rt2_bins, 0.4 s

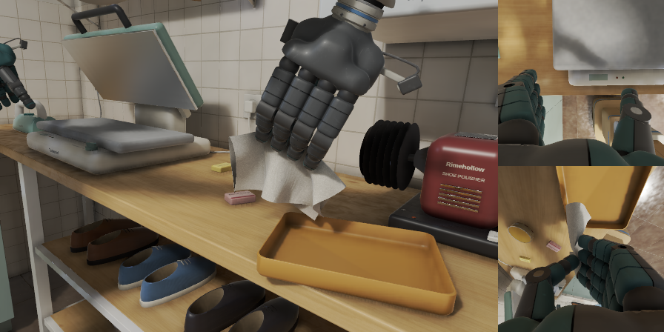R 505 -617 1030, -2 43 -90, -94 -31 -13, 0, tips 0 -17 179, 43 5 182, 14 5 182, -14 5 182, -43 5 182. L 441 406 1031, 41 0 -91, 0 -100 0, 156, tips 0 97 180, 43 -93 183, 14 -93 183, -14 -93 183, -43 -93 183. Camera 68 -901 1115, 74 63 -24, 65 -76 3

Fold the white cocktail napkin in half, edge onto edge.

0 114 95 124 98 130 131 255 128 128 128 128 128 128 128 128 128 128 128 128 128 128 128 128 128 128 128 128 128 0 128 128 128 128 128 128 128 128 128 128 128 128 128 128 128
